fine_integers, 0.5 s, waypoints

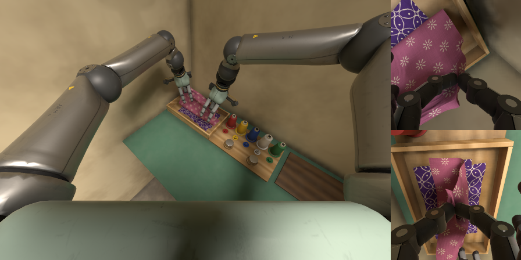R 600 -97 954, 11 10 -99, -77 63 -2, 0, tips 0 -10 144, 23 77 145, 0 5 145, -23 77 145. L 763 58 947, 35 -13 -93, 93 19 32, 0, tips 0 10 143, 23 -78 145, 0 -5 145, -23 -78 145. Base. Head 0 56. Camera 125 0 1456, 56 0 -83, 0 -100 0
59983,-9717,95415,-12826,27075,720,0,0,-988,14400,2303,7709,14474,0,482,14519,-2303,7718,14469,76299,5809,94676,17909,21222,1841,0,0,1024,14334,2303,-7784,14544,0,-466,14492,-2303,-7808,14512,0,0,0,8,9769

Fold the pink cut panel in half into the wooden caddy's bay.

59828,-9533,97808,-13068,26363,-312,40,0,302,13791,2303,7716,14467,0,-1401,13497,-2303,7800,14434,76199,5859,96696,19189,20076,2594,0,0,-47,13798,2303,-7776,14550,0,1404,13481,-2303,-7830,14465,-3,13,0,6,9770
